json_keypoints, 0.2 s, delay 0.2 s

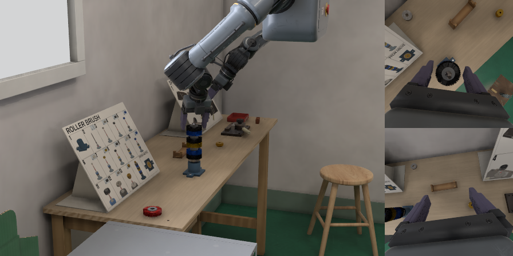R 401 -279 235, 60 6 -80, 9 -100 0, 94. L 365 -2 189, 24 -31 -92, -79 -61 0, 72. Base. Camera -328 1934 709, 33 -91 -25, -94 -34 0
{"right": {"points": [329.6, -285.6, 331.3, 396.4, -222.2, 235.6, 406.5, -335.6, 235.3]}, "left": {"points": [336.4, 34.9, 299.7, 328.9, -30.7, 189.4, 401.9, 26.0, 189.4]}, "base": [0.0, 0.0, 0.000]}

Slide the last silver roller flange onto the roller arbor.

{"right": {"points": [329.7, -285.6, 331.4, 396.4, -222.4, 235.6, 406.5, -335.5, 235.3]}, "left": {"points": [313.5, 69.4, 310.8, 306.0, 3.8, 200.5, 379.0, 60.5, 200.5]}}
